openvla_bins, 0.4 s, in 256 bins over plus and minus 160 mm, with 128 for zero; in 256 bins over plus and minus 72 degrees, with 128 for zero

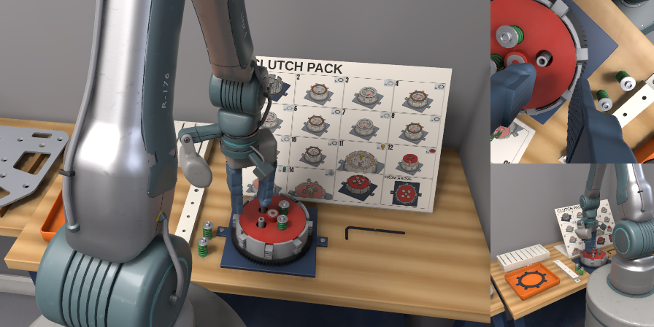R -8 74 912, 0 77 64, -96 18 -22, 34. Camera 754, 0 -77 -64

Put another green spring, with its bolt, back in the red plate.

73 133 151 128 157 152 97
